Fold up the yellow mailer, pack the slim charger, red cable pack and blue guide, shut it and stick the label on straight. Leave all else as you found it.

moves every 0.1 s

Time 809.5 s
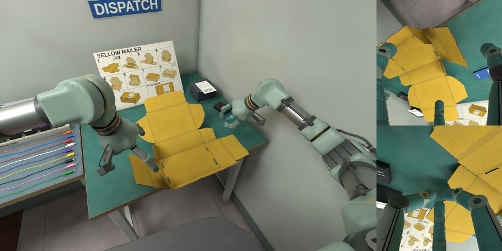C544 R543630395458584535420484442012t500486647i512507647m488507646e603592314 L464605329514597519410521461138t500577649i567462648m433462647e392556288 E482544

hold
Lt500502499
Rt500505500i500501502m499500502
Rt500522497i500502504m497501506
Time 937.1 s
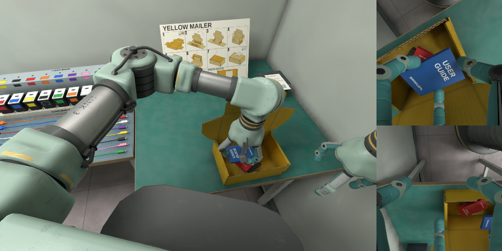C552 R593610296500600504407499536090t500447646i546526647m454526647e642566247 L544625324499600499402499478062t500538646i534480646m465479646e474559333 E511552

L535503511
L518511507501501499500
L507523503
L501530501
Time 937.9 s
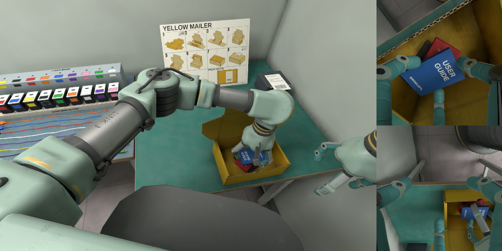C552 R593610296500600504407499536090t500447646i546526647m454526647e642566247 L553637327500600500402500480062t500538646i534480646m465479646e484569328 E511552

L499508499
L498504499t500494499i486504497
hold
hold
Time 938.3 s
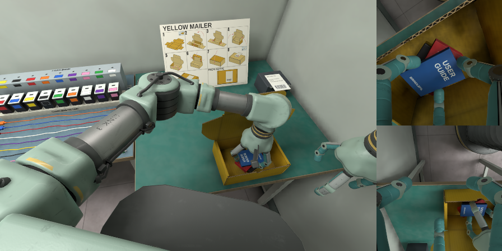C552 R593610296500600504407499536090t500447646i546526647m454526647e642566247 L553640327500600500402500480062t500538646i534480646m465479646e484570327 E511552

hold
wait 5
E492500
E468500
E436500
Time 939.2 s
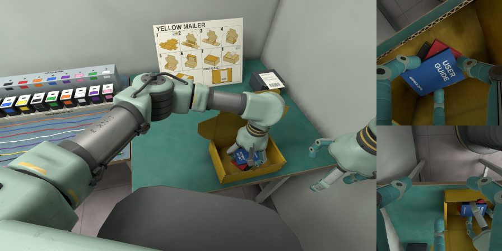C552 R589610301500600504405499530090t500447646i546526647m454526647e641566256 L548640330500600500403500474062t500538646i534480646m465479646e478570326 E508552

E408500
E397500
E409500
E439500
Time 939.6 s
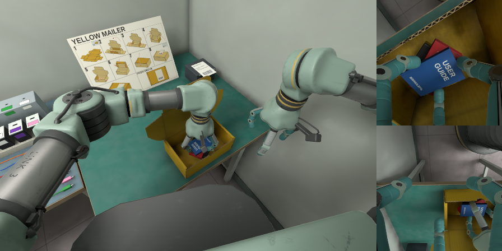C552 R555610329499600503400499492090t500447646i546526647m454526647e621566307 L507640340500600500421500439062t500538646i534480646m465479646e443570310 E485552

hold
hold
hold
hold
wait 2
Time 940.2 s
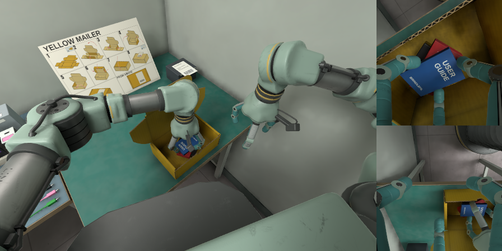C552 R548610332498600503401499485090t500447646i546526647m454526647e615566315 L499640340500600500425500433062t500538646i534480646m465479646e438570305 E481552

Lt500496499i489503497m511503498
Lt500499500i496501500m504501500
Lt500501500i501500500m499500500
Lt500502500i502499500m498499500
Lt500503500i503498500m498499500
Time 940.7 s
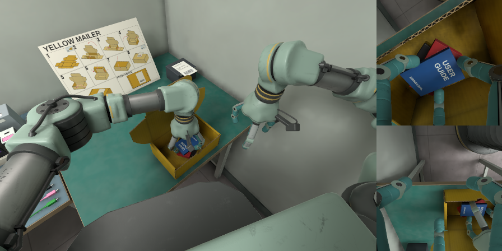C552 R548610332498600503401499485090t500447646i546526647m454526647e615566315 L499640340500600500425500433066t500539646i536479647m463479647e438570305 E481552

Lt500504500i503498500m497498500
Lt500510500i507496500m493496500
Lt500509500m494497500
Lt500507500
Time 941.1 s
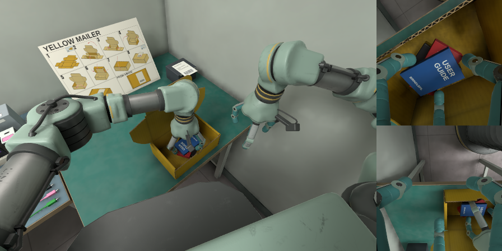C552 R548610332498600503401499485090t500447646i546526647m454526647e615566315 L499640340500600500425500433080t500548646i541476647m458475647e438570305 E481552

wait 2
Li501500500
L499497499
L499488499
L499476499
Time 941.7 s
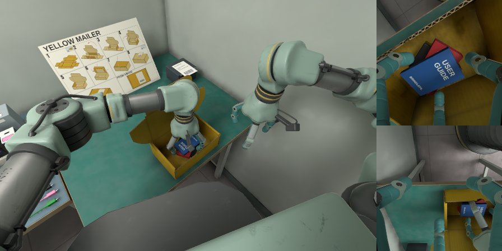C552 R548610332498600503401499485090t500447646i546526647m454526647e615566315 L499639340500600500425500433084t500551646i543475647m457475647e438570305 E481552

L499460499
L499452498
L499460498
L499475498
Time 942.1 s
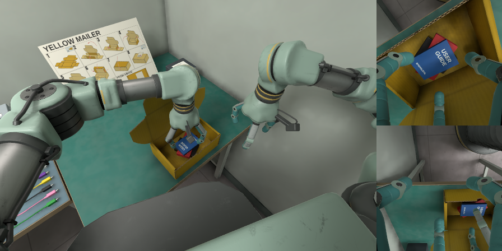C552 R548610332498600503401499485090t500447646i546526647m454526647e615566315 L499627340500600500425500433084t500551646i543475646m457475647e436561307 E481552

hold
hold
hold
hold
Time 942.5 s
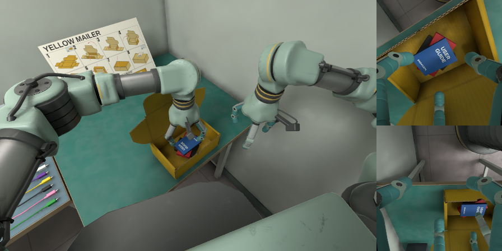C552 R548610332498600503401499485090t500447646i546526647m454526647e615566315 L499625340500600500425500433084t500551646i543475646m457475647e436559307 E481552

R484480505500509501500t500504500i496498500m504498500 L488485482503506499500t500496500i496502500m504502500
R469463511500518502500t500512500i489494500m510494500 L477471466505512497500t500488500i489506500m510506500e458486493
R454449517501526502500t500512500m510494500 L465459456508517495500t500488500m510506500e439482487
R447446519501530502500t500512500i489494500m511494500 L459456456508519495500t500488500i490506500m510506500
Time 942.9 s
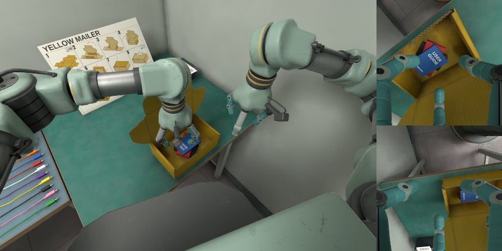C552 R539600336497600504400497503069t500458647i537521647m463521647e608561322 L492617331503600505418506443064t500540646i534480647m465480647e426555305 E481552

R444450520500531503500t500512500i489494500m511494500 L456457463509520495500t500489500i490506500m510506500
R443456521500531503500t500502500i498499500m502499500e448466534 L454458471508520495500t500497500i495503499m505503499
R442463522500531504500t500505499i494496498m507497498e445471530 L449460481508520495500t500498500i498501500m502501500e458491480
R440469523500531503500t500503500i497498500m503498500 L443461489508520496500t500498500i498501500m502501500e436496464
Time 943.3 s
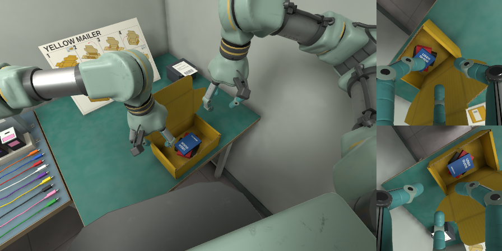C552 R522587343495600505407494536052t500466646i529517646m471517646e593549334 L478604323511599513408515463050t500533646i528484646m472484646e407550298 E481552

R437474524500531504500t500503499i496498499m504498499 L436464498508519495500t500494498i493504498m507504498
R434477525501531503500t500507499i491495498m509495498 L435467504508518495500t500499500i499501500m501501500
R431481525501530504500t500501500i499500500m501500500 L451477505506513497500t500496499i495503498m505503498
R434486524501529503500t500504499i495497499m505497499e436486513 L472487503t500501501i502499501m499499501
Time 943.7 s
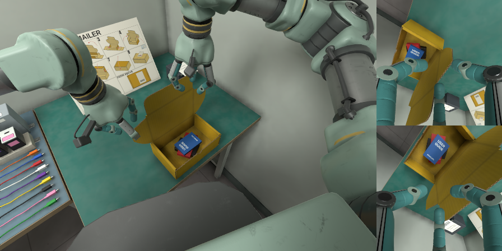C552 R501580352494600506424491564041t500471646i524514645m476514645e575541340 L461595324518597518404522481040t500529646i524486645m476486645e389550285 E481552

R452491518501521503500t500498501i502501501m498501501 Lt500498500i497502500m503502500
Rt500499501i502501501m498501501 Lt500501501i502499501m498499501
L501499499i502499501
hold
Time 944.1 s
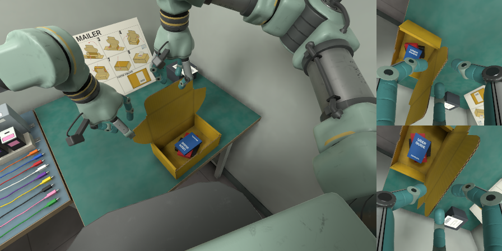C552 R492579355494599508434490575043t500470647i526515646m475515646e563538342 L459594324518597519404521483042t500529647i525486646m475486646e387550283 E481552

hold
hold
hold
hold
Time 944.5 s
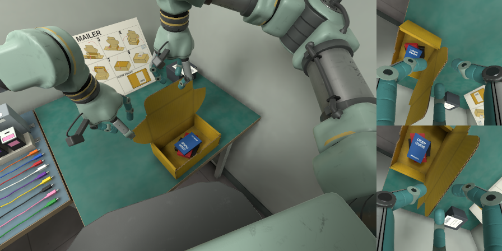C552 R492579355493599508434489574044t500470647i526515646m475515646e563539342 L459594324518597519404521483043t500530647i526485647m475486646e387550283 E481552

hold
L502499500
hold
hold
hold
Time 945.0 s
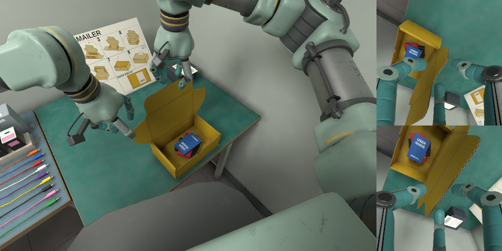C552 R492579355493599508434489574044t500470647i526515646m475515646e563539342 L459594324518597519404521483043t500530647i526485647m474486646e387550284 E481552

hold
L500499499
R501498500 L500499501 B498499502
R501498502500501500500 L501499503500501500500 B497499504
R503498504 L502498505 B495498506
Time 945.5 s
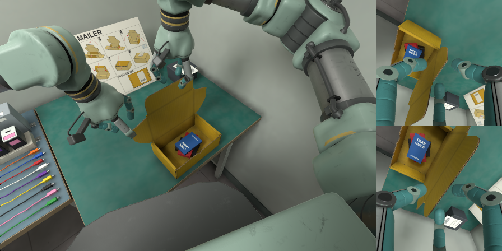C552 R492579356493599508434490575044t500470647i526515646m475515646e564539342 L460594325518597518404521483043t500530647i526485647m474486646e387550284 E481552

R504498506500502500500 L502498508500502500500 B493498507
R505499509500502500500 L502499511500502500500 B491497509
R506499510500503500500 L502499514500503500500 B489497511
R506499512500503500500 L503499516500503500500 B488497513
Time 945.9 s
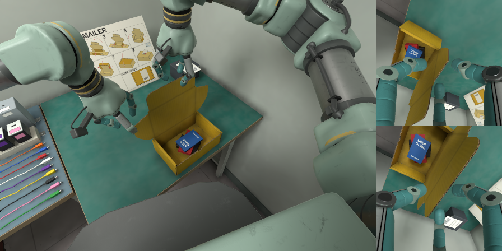C552 R494579359493599508436490576044t500470647i526515646m475515646e564539342 L460594329519597518403521485043t500530647i526485647m474486646e389551286 E481552

R506499514500504500500 L503498518500504500500 B487496514
R507498515501504500500 L504498519500504500500 B486496515
R508499517501504500500 L504498522501504500500 B485495516
R510499517500504500500 L505499523501504500500 B484495517
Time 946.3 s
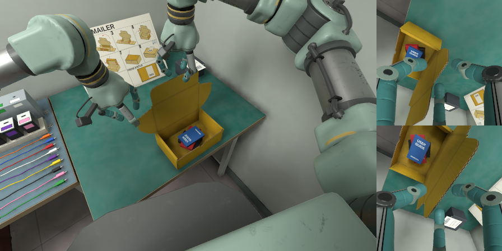C552 R496579364494599509439489579044t500470647i526515646m475515646e565539342 L461594335519597517403521489043t500530647i526485647m474486646e392552289 E481552

R510498517500505500500 L505498523501504500500 B484495517
R511499518500505500500 L505499524500504500500 B484495517
R510499518500505500500 L505499524500504500500e519509513 B484495517
R510499518500504500500 L505499524500504500500 B483495518
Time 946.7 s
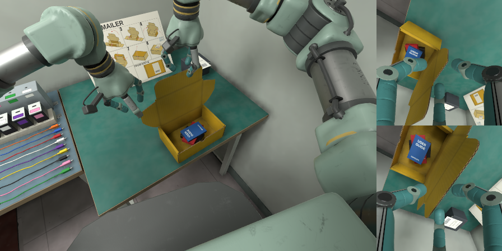C552 R499579370494599508444490582044t500470647i526515646m475515646e566540342 L463594343520597516402521494043t500530647i526485647m474486646e396553293 E481552

R510498518500504500500 L507499523501505500500 B484495517
R510498516501504500500e497506501 L506498522501505500500 B485495516
R510498515501504500500 L506499521 B485495515
R509500515501504500500 L506499520500504500500 B486496515
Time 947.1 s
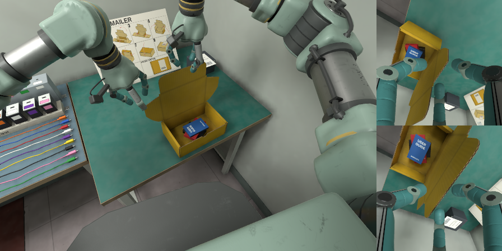C552 R502579376495599509447490584044t500470647i526515646m475515646e566540342 L464594351521597515402521499043t500530647i526485647m474486646e402554296 E481552

R508498513500504500500 L506498518 B487496514
R507498512 L505498515501503500500 B489497512
R506498510500503500500 L504499514501503500500 B490497510
R506499508 L504499511 B492498508
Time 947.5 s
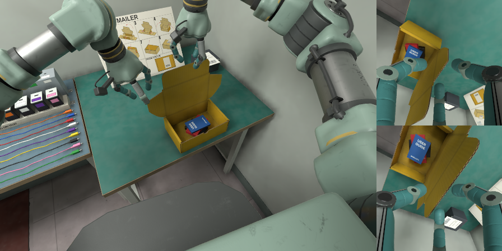C552 R504578380495599509450490586044t500470647i526515646m475515646e566540342 L466594356521597514402521502043t500530647i526485647m474486646e406555298 E481552

R504499506501502500500 L503499509500502500500 B494498507
R504499504 L502499506 B496499505
R502498502500501500500 L501499504
hold
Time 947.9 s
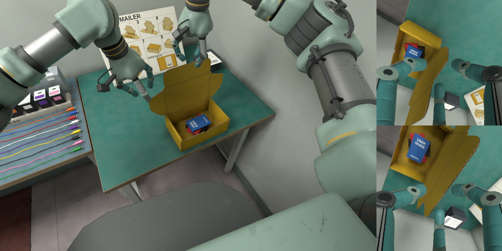C552 R505579382495599509451489587044t500470647i526515646m475515646e566541342 L467594359522597514402521503043t500530647i526485647m474486646e409555299 E481552

hold
hold
R499498498
hold
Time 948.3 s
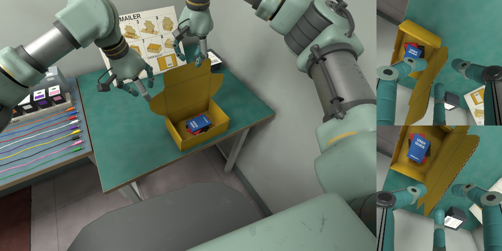C552 R506578382495599509452490587044t500470647i526515646m475515646e566540341 L467594359522597514402521503043t500530647i526485647m474486646e410554299 E481552

hold
hold
hold
Re495508501
Re493512502
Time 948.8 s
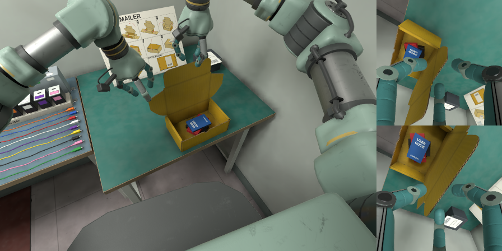C552 R505578382495599509452490587044t500470647i526515646m475515646e566541342 L467594359522597514402521503043t500530647i526485647m474486646e409554299 E481552

Re492518502
Re489518503
R500499498
hold
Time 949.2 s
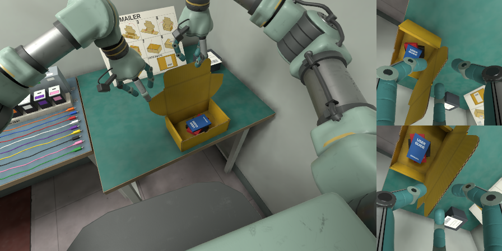C552 R505579382495599509452490587044t500470647i526515646m474515646e565546342 L467594359522597514402521503043t500530647i526485647m474486646e409555299 E481552

hold
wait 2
R498502501499500499500t500505500i496498500m504498500
R496507504497499498500
R496517505t500505500m504498500
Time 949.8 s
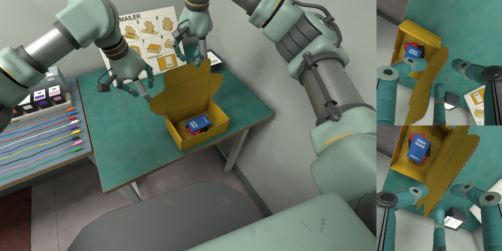C552 R505579382495600508451491587038t500473647i523514646m477514646e563546342 L467594359522597514402521503043t500530647i526485647m474486646e409555299 E481552

R496527505t500505500i496498500m504498500
R498537503t500505500i497498500m504498500
R498541502t500505500i497498500m504498500e495536499
R499536500t500505500i496498500m504497500e494534499
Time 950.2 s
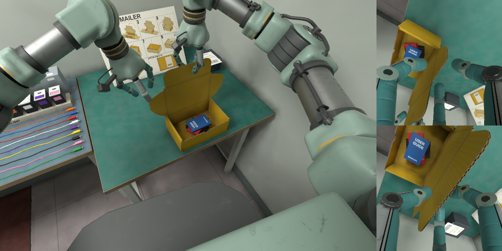C552 R504590384497600506451493587028t500479647i520512646m481511646e562553343 L467594359522597514402521503043t500530647i526485647m474486646e410555299 E481552

R499527499501500500500t500505500i497498500m504497500
R499514498502500501500t500505500i496498500m504497500
R499506498503500501500t500505500i496498500m504498500
R500501498503500502500t500505500i496498500m504498500
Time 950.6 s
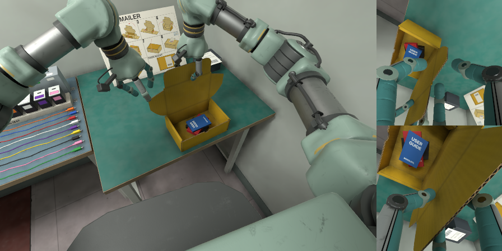C552 R504597384496600507451492587017t500486647i516509646m486508647e562560342 L467594359522597514402521503043t500530647i526485647m474486646e409554299 E481552

R500499498503500502500t500505500i496498500m504498500
R501498498506501503500t500505500i496498500m504497500
R501498496510500505500t500505500i496497500m504497500
R504500492519500510500t500500499i496497500m500499500
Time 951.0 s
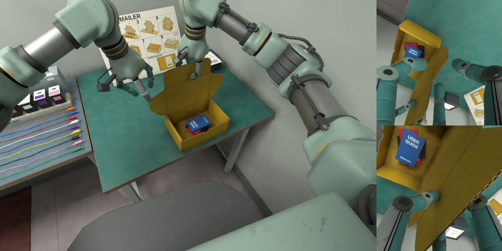C552 R504597384493599513451485586008t500490647i512507647m489507647e565562341 L467594359522597514402521503043t500530647i526485647m474486646e409554299 E481552

R506501487528500516500t500499499i496497500m500500499
R509503483535500520500i495496499e550560472
R510503480539500523500i495496500e551570462
R510503482541500523500i495496499
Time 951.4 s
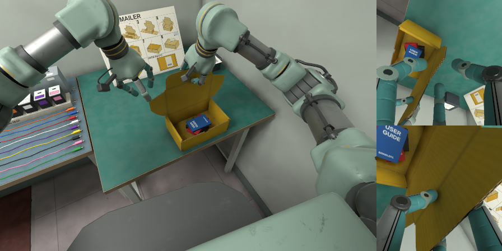C552 R506597381476587543457450576007t500488647i508506647m489507646e579577335 L467594359522597514402521503043t500530647i526485647m474486646e409555299 E481552

R508504485541500523500t500503499i497497498m502498499
R507505488540500522500t500509496i490493493m509494495
R506506490539500522500t500514492i485490488m516491490
R504506491538499521500t500516491i484489488m516491490e526562432
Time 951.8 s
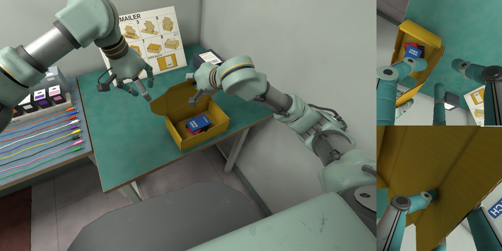C552 R507598379459554573474416548002t500489646i505504645m493505645e592598319 L467594359522597514402521503043t500530647i526485647m474486646e409555299 E481552

R503506492538499520500m514491491e511567424
R502506493536499519500e496568421
R502506494534500517500
R502506495526501513500m513492491
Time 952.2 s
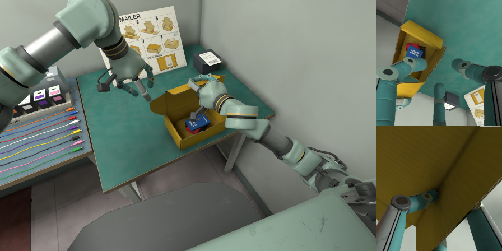C552 R508599377451514586494401513000t500490646i505504645m493504644e594618296 L467594359522597514402521503043t500530647i526485647m474486646e409555299 E481552

hold
R500502498508500503500i486489489
R500499499
hold
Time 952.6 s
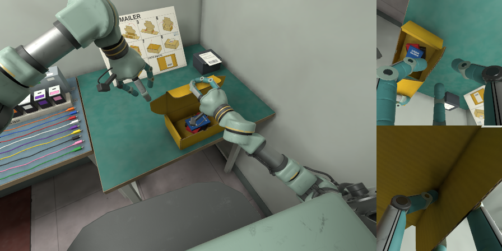C552 R508600377451499587500400499000t500490646i505504645m493505644e591624287 L467594359522597514402521503043t500530647i526485647m474486646e409555299 E481552

hold
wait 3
R499497499
hold
Ri487488490m512491491
